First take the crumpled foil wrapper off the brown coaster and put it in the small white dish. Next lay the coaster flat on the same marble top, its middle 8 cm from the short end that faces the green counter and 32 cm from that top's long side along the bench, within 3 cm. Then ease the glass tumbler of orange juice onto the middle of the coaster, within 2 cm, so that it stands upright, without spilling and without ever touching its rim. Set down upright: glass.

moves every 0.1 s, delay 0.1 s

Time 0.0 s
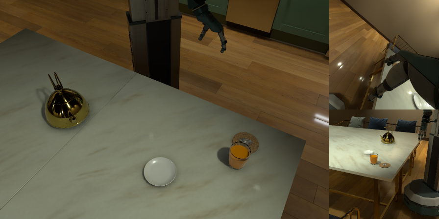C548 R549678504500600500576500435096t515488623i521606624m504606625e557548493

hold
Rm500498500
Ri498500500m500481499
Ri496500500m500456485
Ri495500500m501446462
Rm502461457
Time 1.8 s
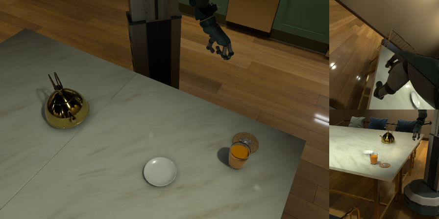C548 R556682484501600500567499426032t516515610i515580611m506544575e550545487

R513512451498506499500t500508500i501491498m500500497
R513512451498505499500t500504499i500497499m500500499
R513513451498505499500t501508498i501493498m501500497
R513514451498505499500t501496498i500504499m500500502
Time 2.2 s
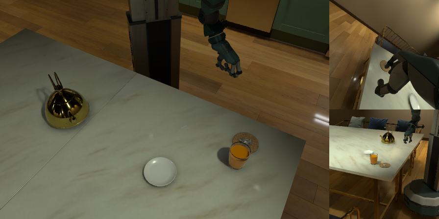C548 R562687463502600498561497420024t515520608i516574608m506544573e545547481

R512515452498504499500m500500502
R512516453498503499500
R512516452498503499500t500498500
R513517452498503499500
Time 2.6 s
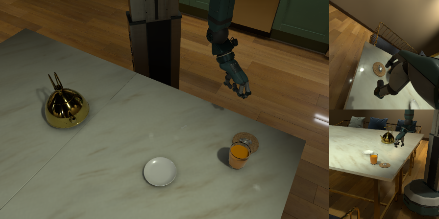C548 R568694443503600495556494417029t516516607i516577608m506544574e541555477

R512518453498503499500
R512518454498503499500
R511518457
R510517460499502500500
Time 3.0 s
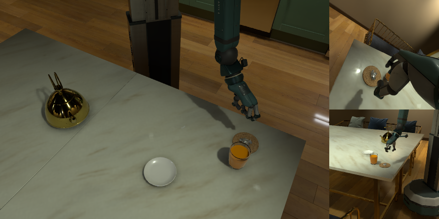C548 R574702422504600493552492415029t516516607i516577608m506544574e539567473

R508513469
R505508480499501499500
R502504490
hold
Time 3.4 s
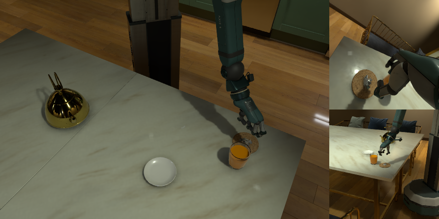C548 R578707411504600493550491414029t516516607i516577608m506544574e537578473

hold
R499500500500500500500
hold
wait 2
R500503500
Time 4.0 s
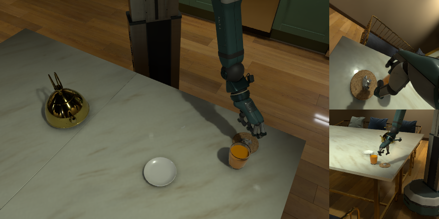C548 R578707410504600492550491414029t516516607i516577608m506544574e537579473

R500509500e500509500
R500518501e500517500
R500523500e500523500
R500524500e500525500
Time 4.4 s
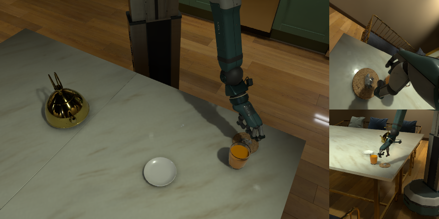C548 R578713411504600492550491414029t516516607i516577608m506544574e537584473

R500523500e500523500
R500517500e501517500
R500508500e500508499
hold
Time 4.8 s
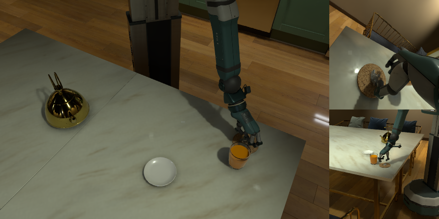C548 R578721410504600492550491414029t516516607i516577608m506544574e537593473

R500500500
hold
hold
R500501501500502499500
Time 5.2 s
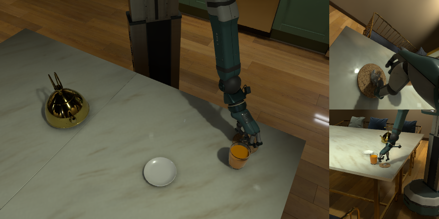C548 R578721410504600492550491414029t516516607i516577608m506544574e537593473

R500501502501503497500
R500502502502506494500
R500502501502509492500
R499502502503511490500
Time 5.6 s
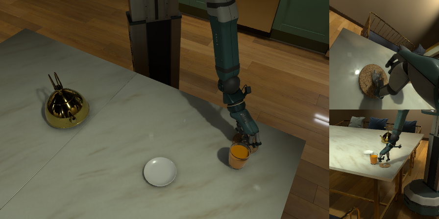C548 R578722411510599494544490411029t516516607i516577608m506544574e537594473

R500502502503512488500
R500503502503513488500
R499504503503513488500
R499504503504512488500
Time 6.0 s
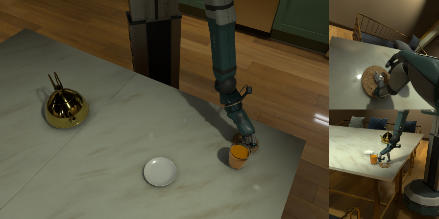C548 R579723412526596495525489404029t516516607i516577608m506544574e536596473

R499504502503512488500
R500505502503510490500
R500508503502507493500
R500510502501503496500
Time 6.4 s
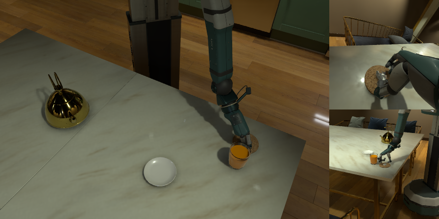C548 R579725413540591495508491401029t516516607i516577608m506544574e536599473

R500509501
R500506500
R500502500500500500500
hold
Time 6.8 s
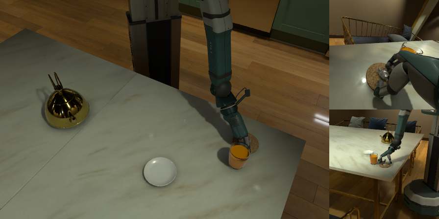C548 R579728414542591495505492401029t516516607i516577608m506544574e536602473

Rt500505499i500494500
Rt501512499i501488500
R499500499t501513499i501488500
Rt501509500i501493500
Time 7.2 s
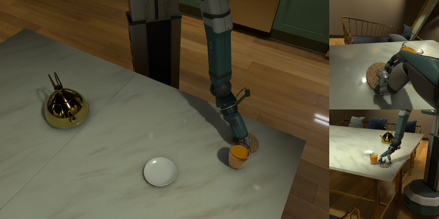C548 R579728414542591495505492400018t517523606i517569608m506544574e536603473

Rt499495500i500500499m500500499
Rm500500498
R500501500m500500497
Rt500500499i500497500
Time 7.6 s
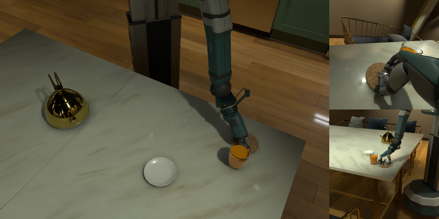C548 R579728413542591495505492400020t516521606i517568607m506544573e536602473

Rt500501500m500500498
Ri500498500
Rt500501500
Ri500499500
Rt500501500
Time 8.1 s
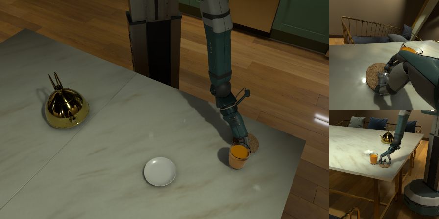C548 R579728413542591495505492401018t516522606i517566608m506544571e536603473

Ri500498499
Rt500501500
hold
hold
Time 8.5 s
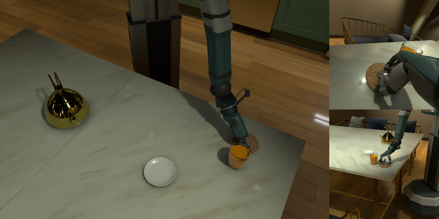C548 R579728413542591495505492401018t517522606i517566608m506544571e536603473

hold
R500495500
R500488500
R500476500t500501500
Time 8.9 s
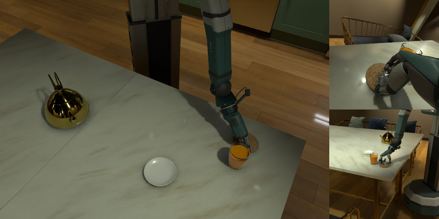C548 R579726414542591495505492401016t517523606i518565607m506544570e536602473

R497466501i500499500
R487461506500502500500t501504500i500497501m500500504
R482468509t501505500
R489485506t501505500
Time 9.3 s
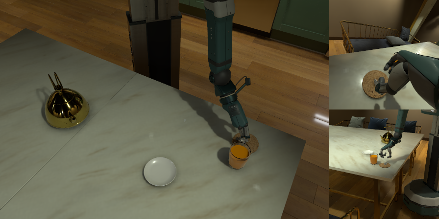C548 R575712415542590494504491400013t517525606i518563608m506543573e536587471

R498497502t500504500
R501501500t500504500
R500501500500500500500t499493500i499510500
R500505500500499501500t498488500i498516499
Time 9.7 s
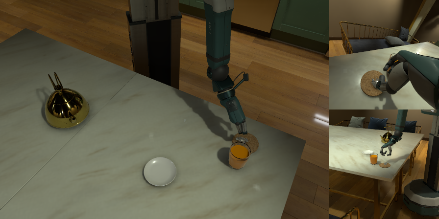C548 R574710416542591493503491400008t517530606i518563608m506543574e535582471

R502509500501499501500t498487501
R503511500501498502500
R503512501501498503500t500497500
R503513501502498503500
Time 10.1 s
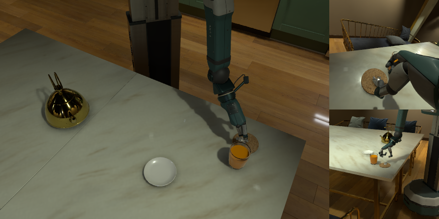C548 R575714416540592495506492400029t515517607i516578607m506544574e535585471

R503513500502498503500
R502513500
R502512500
R501513500
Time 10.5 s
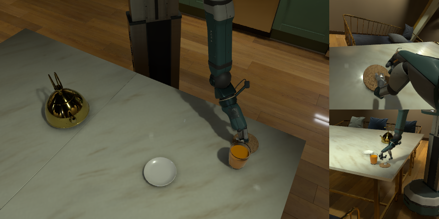C548 R576720416537593498508495400029t516517607i516578607m506544574e536590472

R501513499
R500513499
R500512499
R499511499
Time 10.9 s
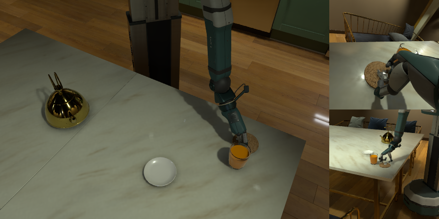C548 R576725416537593498508495400029t516517607i516578607m506544574e536596472

R499508498
R499505499
hold
hold
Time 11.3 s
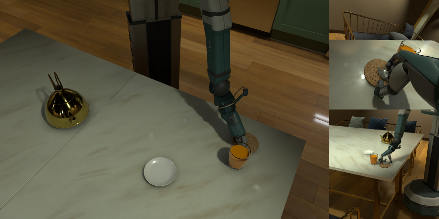C548 R576728415537593498508495400029t516516607i516578607m506544574e535600473

Rt501508500i501492501
Rt501512500i501488501
Ri501488500
Ri500495500
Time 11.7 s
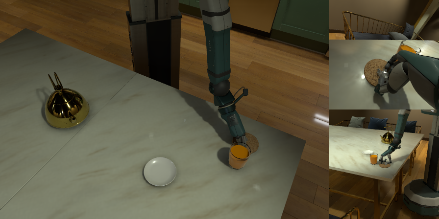C548 R576728415537593498508495400018t517524607i517570608m506544574e535600473

Rt499495499i500500498m500500499
Rm500500498
Rt499496499i500500499m500500497
Rt499500500i500498500
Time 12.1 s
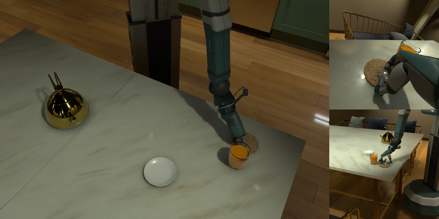C548 R576728415537593498508495400021t517521606i517569607m506544573e535600473

Rt500501500m500500498
Ri500498500
hold
R500498500t500501500
R500493500i500499500
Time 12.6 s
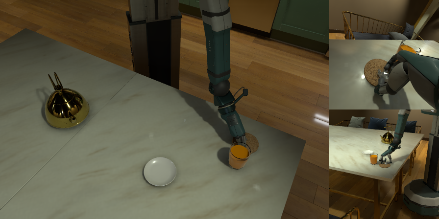C548 R576728416537593498508495400019t517521606i517568607m506544570e535600473

R500484500
R500471499t500501500i500499500
R500460499m500500503
R500465500t501510501i501496501m500500504
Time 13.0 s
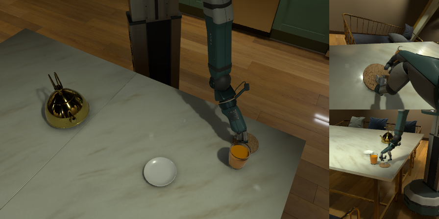C548 R576719415537593498508494400017t517523606i517566607m506544571e535593472

Rt500505501i500496501
R500498500t500503500
Rt500501500
Rt500502500
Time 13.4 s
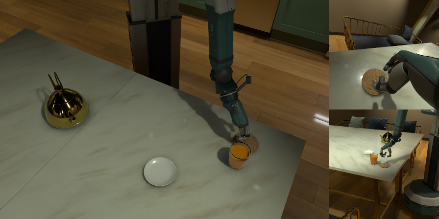C548 R575713415537593498508495400010t517528607i518563608m506543574e536584471

Rt500503500
R499501501t500499499i500499499
R497504502t500495500i500503500
R495508503501500501500t499489501i499510500
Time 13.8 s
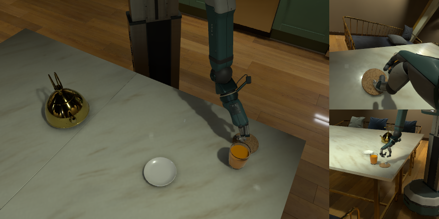C548 R575713416537593498508495400008t517530606i518563608m506543574e536584471

R494511504502500502500t497488501i498514500
R494511505t498491500
R494510504501500501500i499506499
R494511504501500501500t501498500
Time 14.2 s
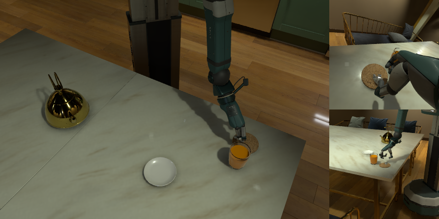C548 R573717417535594500508497400028t515517607i516576608m506544574e535587471

R494511504
R494511504
R495512502
R496513501500501500500
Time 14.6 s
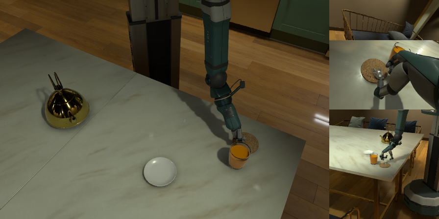C548 R570722419534594500508497400030t516516607i516578607m506544574e534590471

R497512499
R498511498
R500508498
R502506499
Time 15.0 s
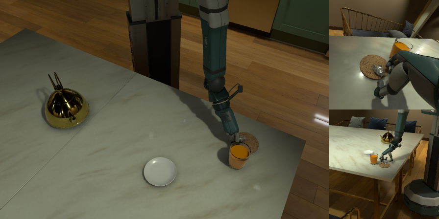C548 R569727419534594500507497400030t516516607i516578607m506544574e533596471

R505502500500499500500
R507500500
R508500500500499500500
R509500501500498500500
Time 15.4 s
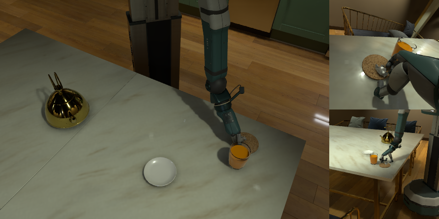C548 R572728418534594501508498400030t516516607i516578607m506544574e534597472

R509500501
R507500501500499500500
R504500501
hold
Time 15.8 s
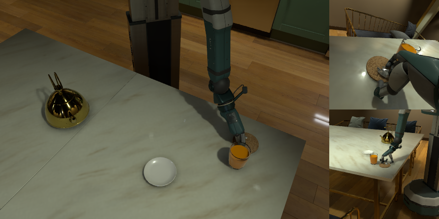C548 R575728419534594501511498401030t516516607i516578607m506544574e536598473

Ri500499500
Rt501511499i501488500
hold
Rt501511499i501488500
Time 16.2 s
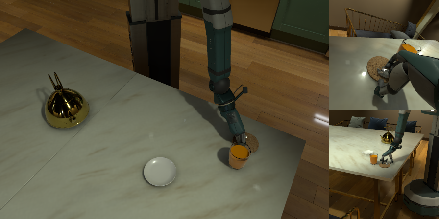C548 R575728419534594501511498401021t516521607i517571608m506544574e536598473

Rt501506500i501495500
Rt500500501i500500499
Rt499493499i500499499m500500499
Rt499493499m500500497
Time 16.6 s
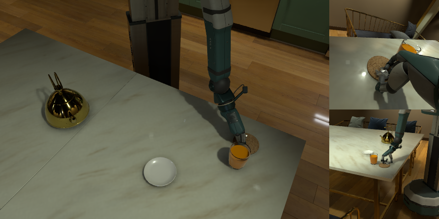C548 R575728419534594501511498401013t517526607i517566607m506544574e536598473

Rt500498499i501496500
Rm500500498
Rt501505500m500500502
Rt501505500
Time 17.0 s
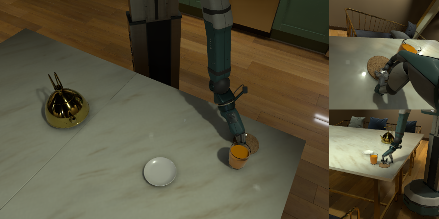C548 R575728419534594501511498401015t517523606i518563607m506544571e536598473

Rt499500500m500500501
Rt499499500m500500498
R500500500
Rt500501500i500497500m500500498
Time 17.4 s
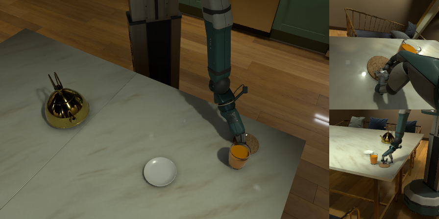C548 R575728419534594501511498401015t517524606i518563608m506544572e536598473

hold
hold
Ri500498499
hold
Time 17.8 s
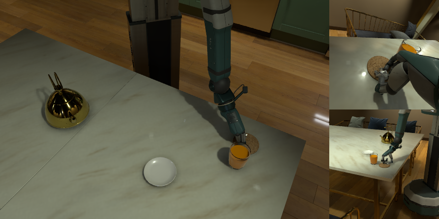C548 R575728419534594501511498401014t517524607i518563608m506544571e536598473

hold
Ri500499500
Ri500499500
Rt500498500i500502500
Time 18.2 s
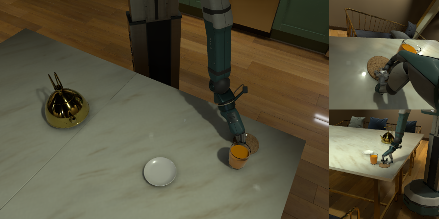C548 R575728419534594501511498401014t517524607i518563608m506544571e536598473

Rt500497500i500503500
Ri500502500
Rt500501500i499505500m500500501
R500500500499500500500t500504500i499504500m500500502
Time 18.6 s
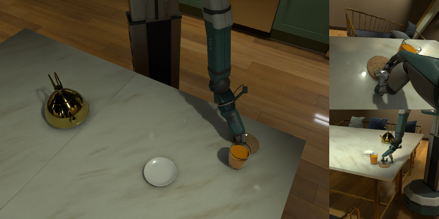C548 R575728419534594501511498401018t517521607i518565608m506544571e536598473

R500501502497500499500m500500503
R500501503496500498500
hold
hold
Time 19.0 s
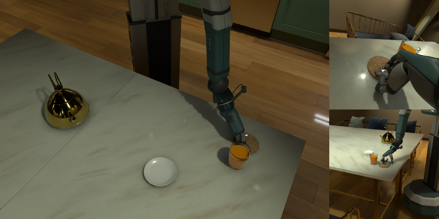C548 R575728420536593498511494401015t517526606i517569608m506544574e536599473

hold
Rt501504500i501494499
hold
Ri501495500
Rt500499500i500499500
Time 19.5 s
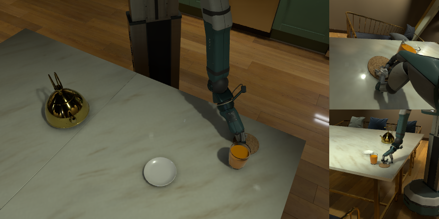C548 R575729420536593498511494401011t518528606i518565608m506544574e536599473

Ri500500499m500500499
Rt499500499i500498499m500500498
Rm500500497
Rt500501500
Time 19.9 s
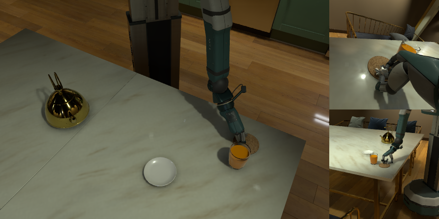C548 R575729420536593498511494401011t518528606i518564607m506544573e536599473

hold
R500499500t500501500
R500497500
R499493500
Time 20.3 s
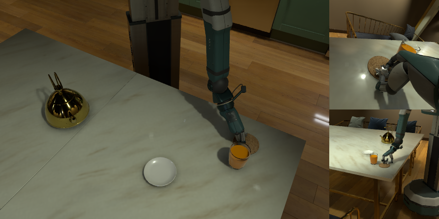C548 R575728420536593498511494401010t518528606i518563607m506544571e536599473

R499488500t500501500i500499500
R493484502500501500500i500499500
R481481507500503500500t500505500i500496500m500500504
R467483513500504500500
